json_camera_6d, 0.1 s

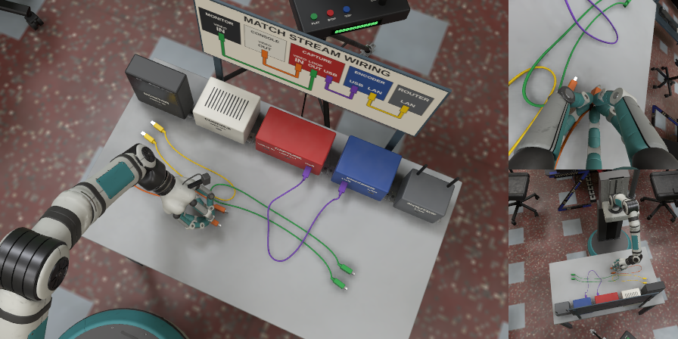R -122 123 1388, 60 56 58, -68 73 0, 10, tips 0 -13 144, 11 -3 143, 7 10 143, -6 12 144, -12 -6 144. Base. Camera 1403, 0 -30 -95
{"arm": {"position": [-0.122, 0.123, 1.388], "rotation": [0.426, 0.391, -0.816, -0.681, 0.732, -0.004], "gripper": 0.010, "thumb": [0.000, -0.013, 0.144], "index": [0.011, -0.003, 0.143], "middle": [0.007, 0.010, 0.143], "ring": [-0.006, 0.012, 0.144], "little": [-0.012, -0.006, 0.144]}, "base": [0.000, 0.000, 0.000]}

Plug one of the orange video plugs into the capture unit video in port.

{"arm": {"position": [-0.122, 0.117, 1.369], "rotation": [0.425, 0.391, -0.816, -0.682, 0.731, -0.005], "gripper": 0.000, "thumb": [0.000, -0.008, 0.141], "index": [0.003, -0.001, 0.138], "middle": [0.002, 0.003, 0.138], "ring": [-0.002, 0.002, 0.138], "little": [-0.002, -0.001, 0.138]}, "base": [0.000, 0.000, 0.000]}
